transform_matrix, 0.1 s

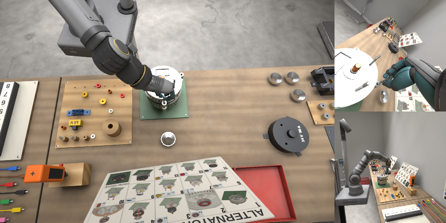R 405 375 170, -1 4 -100, 11 99 4, 3, tips 13 29 104, 20 43 105, 6 45 105. Base. Camera 642 403 674, -35 -2 -94, -10 100 1
matrix: -0.994 0.112 -0.012 0.405 0.111 0.993 0.040 0.375 0.016 0.038 -0.999 0.170; gripper: 0.003; thumb: 0.013 0.029 0.104; index: 0.020 0.043 0.105; middle: 0.006 0.045 0.105
base: 0.000 0.000 0.000

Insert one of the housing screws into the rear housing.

matrix: -0.994 0.112 -0.019 0.405 0.111 0.992 0.057 0.376 0.025 0.054 -0.998 0.167; gripper: 0.000; thumb: 0.013 0.031 0.104; middle: 0.006 0.044 0.105
